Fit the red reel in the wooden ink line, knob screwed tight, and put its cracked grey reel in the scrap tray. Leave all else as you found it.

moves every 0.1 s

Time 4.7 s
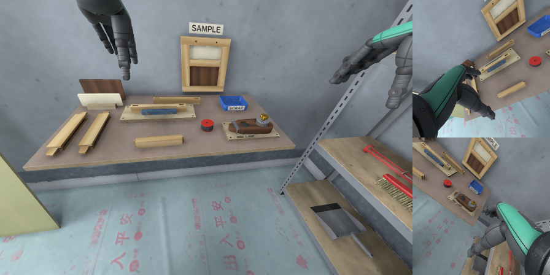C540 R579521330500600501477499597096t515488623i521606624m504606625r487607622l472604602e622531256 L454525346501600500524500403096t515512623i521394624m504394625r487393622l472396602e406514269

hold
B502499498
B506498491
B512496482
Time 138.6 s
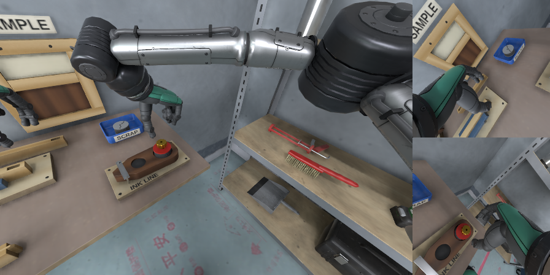C540 R473556338500600501550499587060t514509624i524584625m507585625r490541561l478540555e543507303 L396556321500600500523500403060t515491624i523416626m506416625r490460566l479461559e373533221

R534469484499475500500t501498500r500501504l501499504
R538476482499474500500r500501504l501499504
R538478483500473500500r500500502
R535479484500474500500r500499501l500500501
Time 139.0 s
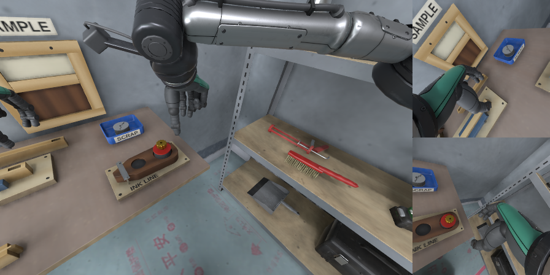C540 R488546331500600502514498599062t515508624i524585626m506585625r490541565l479539559e567503301 L395556321500600500523500403060t515491624i523416626m506416625r490460566l479461559e372533221

R530482486499478500500r500499501
R522487489499483500500
R511494494
R503498498500497500500
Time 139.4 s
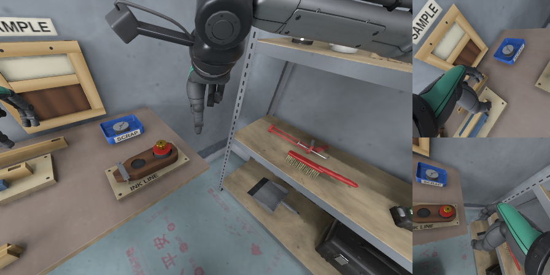C540 R496542327500600501495499600062t515508624i524585626m506585625r490540566l479539560e582505297 L395556321500600500523500403060t515491624i523416626m506416625r490460566l479461559e372533221

hold
hold
hold
hold
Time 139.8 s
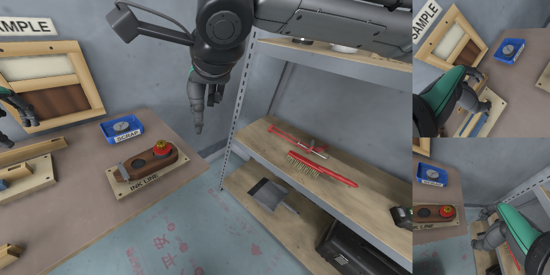C540 R496542327499600501494499600062t515508624i524585626m506585625r490540566l479539560e582505296 L395556321500600500523500403060t515491624i523416626m506416625r490460566l479461559e372533221

hold
hold
hold
hold
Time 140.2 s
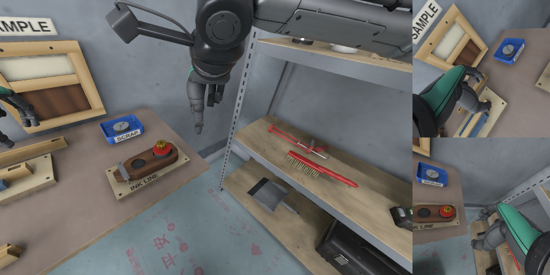C540 R496542327500600501494499600062t515508624i524585626m506585625r490540566l479539560e582505296 L396556321500600500523500403060t515491624i523416626m506416625r490460566l479461559e372533221

done
